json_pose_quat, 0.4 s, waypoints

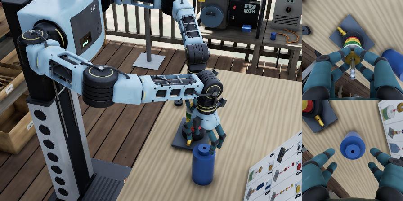R 584 -173 182, 0 0 -100, 90 -44 0, 73, tips 18 -45 131, 19 45 131, -19 45 131, -19 -45 131. L 503 22 158, 0 0 -100, 71 -70 0, 7, tips 19 11 130, 19 -12 130, -19 -12 130, -19 12 130. Base. Camera 739 -1009 1017, -29 73 -62, 94 34 -4
{"right": {"position": [0.584, -0.173, 0.182], "rotation": [0.001, -0.849, -0.529, 0.000], "gripper": 0.073, "thumb": [0.018, -0.045, 0.131], "index": [0.019, 0.045, 0.131], "middle": [-0.019, 0.045, 0.131], "ring": [-0.019, -0.045, 0.131]}, "left": {"position": [0.503, 0.022, 0.158], "rotation": [0.000, -0.922, -0.387, -0.002], "gripper": 0.007, "thumb": [0.019, 0.011, 0.130], "index": [0.019, -0.012, 0.130], "middle": [-0.019, -0.012, 0.130], "ring": [-0.019, 0.012, 0.130]}, "base": [0.000, 0.000, 0.000]}

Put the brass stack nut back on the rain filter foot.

{"right": {"ring": [-0.019, -0.046, 0.131]}, "left": {"position": [0.501, 0.021, 0.157], "rotation": [0.001, -0.875, -0.483, -0.001], "gripper": 0.029, "thumb": [0.018, 0.023, 0.131], "index": [0.019, -0.023, 0.131], "middle": [-0.019, -0.023, 0.131], "ring": [-0.019, 0.023, 0.130]}}
